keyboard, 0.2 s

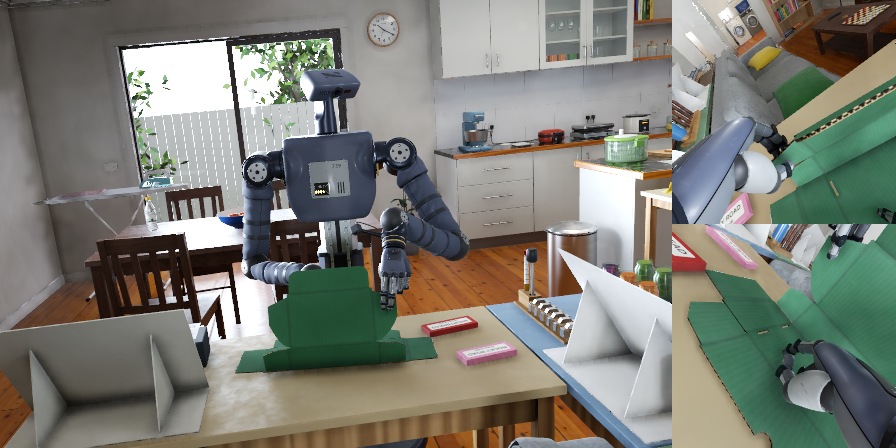R -37 663 1451, 10 98 -18, 44 -20 -87, 0, tips 33 78 94, 29 110 121, 5 41 64, -10 37 59, -22 38 55. L 82 504 1333, -14 99 -7, 2 7 100, 7, tips 18 -49 121, 23 -72 125, 6 -70 126, -10 -43 56, -21 -42 51. Base. Camera 659, -2 21 98, 100 9 0

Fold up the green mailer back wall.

L> d1 r2 s23 i3 z37 thumb -1 25 3 index 0 -15 1 middle 0 -16 -1 ring 0 1 3 little 0 2 3
